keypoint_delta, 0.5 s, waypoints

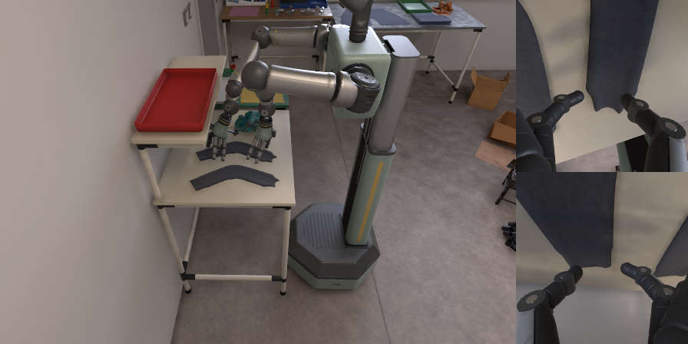R -251 989 1272, -47 85 -22, 41 0 -91, 48, tips 0 -34 145, 23 103 129, 0 31 146, -23 99 132. L 3 982 1248, -8 100 6, 51 -1 86, 46, tips 0 33 145, 23 -103 129, 0 -31 147, -23 -103 129. Base. Camera 1039, -2 67 74, 100 2 0

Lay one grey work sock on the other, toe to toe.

R498532503498499497497498497t500500500i500500500m500500500r500504496 L493537497500499499503500507t500500500i500500500m500500500r500500500 B500500500
